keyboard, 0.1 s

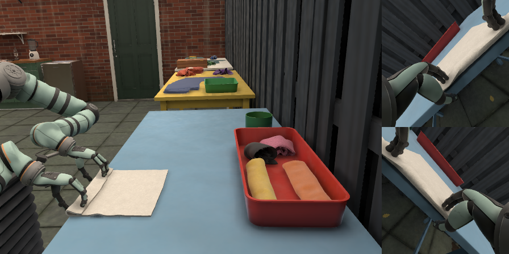R -324 415 716, 31 95 -2, 95 -31 -4, 37, tips 13 15 104, 18 64 105, 3 64 105. L -317 415 886, 31 95 -1, -95 31 5, 37, tips 12 -15 104, 18 -64 105, 4 -64 105. Base. Camera 425, -1 29 96, 100 4 0

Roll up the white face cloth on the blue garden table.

R> a2 f1 l3 x1 L> a2 f2 w1 l3 x1
